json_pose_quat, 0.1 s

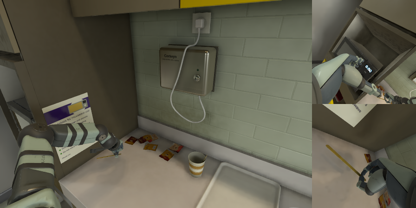R 569 -454 74, 0 -10 -99, 91 -41 5, 0, tips 15 30 91, 16 45 92, 6 37 54, -9 35 49. L 564 95 347, -1 -100 0, -100 1 4, 81, tips 13 10 103, 18 -89 104, 3 -89 105, -11 -90 102. Camera -195 -344 707, 83 -37 -43, -42 -90 -4
{"right": {"position": [0.569, -0.454, 0.074], "rotation": [0.044, 0.841, 0.539, -0.026], "gripper": 0.000, "thumb": [0.015, 0.030, 0.091], "index": [0.016, 0.045, 0.092], "middle": [0.006, 0.037, 0.054], "ring": [-0.009, 0.035, 0.049]}, "left": {"position": [0.564, 0.095, 0.347], "rotation": [0.512, 0.509, -0.493, 0.485], "gripper": 0.081, "thumb": [0.013, 0.010, 0.103], "index": [0.018, -0.089, 0.104], "middle": [0.003, -0.089, 0.105], "ring": [-0.011, -0.090, 0.102]}}

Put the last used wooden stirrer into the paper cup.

{"right": {"position": [0.551, -0.481, 0.119], "rotation": [0.096, 0.817, 0.566, -0.062], "thumb": [0.015, 0.035, 0.089], "index": [0.017, 0.041, 0.090]}, "left": {"position": [0.564, 0.095, 0.346], "rotation": [0.511, 0.509, -0.493, 0.485]}}
